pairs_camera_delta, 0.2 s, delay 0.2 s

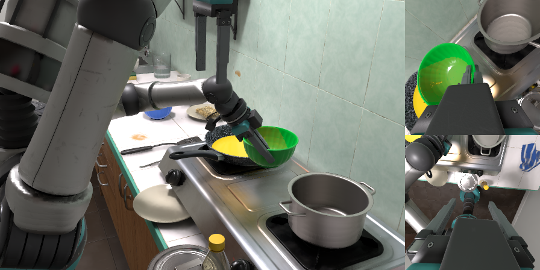R 14 -117 710, -1 91 41, 39 39 -84, 80. L 172 55 1005, 60 70 39, -21 61 -77, 5. Camera 691, 1 -91 -41

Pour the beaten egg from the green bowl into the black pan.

R: position x=+0 y=+0 z=+0 | L: position x=-14 y=+64 z=+1 rotation rx=-0.5 ry=+8.8 rz=+4.0 grip=-5
